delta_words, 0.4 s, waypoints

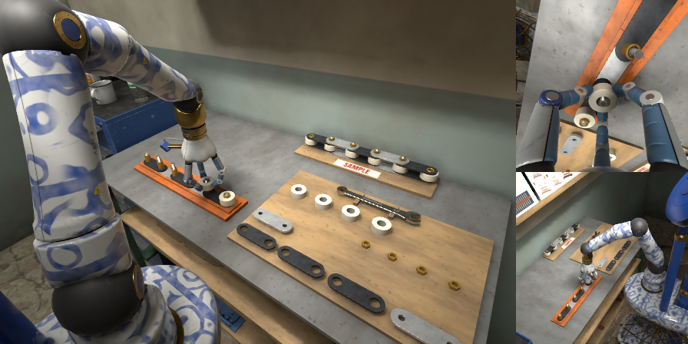R -180 482 647, 0 100 1, 63 -1 78, 34, tips 0 -23 146, 21 13 146, -22 14 146. Base. Camera 542, -4 58 82, 100 7 0

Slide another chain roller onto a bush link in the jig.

R down 17 close 15t500526487i466483477m535480475 B500500500
